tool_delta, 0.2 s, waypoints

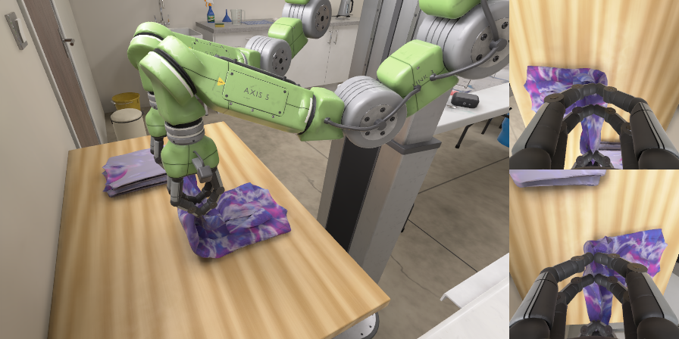R -175 362 544, 3 100 1, 89 -3 45, 0, tips 19 -7 144, 18 7 144, -18 7 143, -18 -7 143. L -104 361 405, 3 100 1, -89 3 -45, 0, tips 18 7 144, 18 -3 142, -18 -5 143, -18 5 143. Base. Camera 518, 1 57 82, 100 -1 0

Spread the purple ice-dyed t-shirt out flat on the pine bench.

R500498501t500521488i500469480m500470481r500530481 L500502501t500478487i500527482m500529481r500470480 B500500500
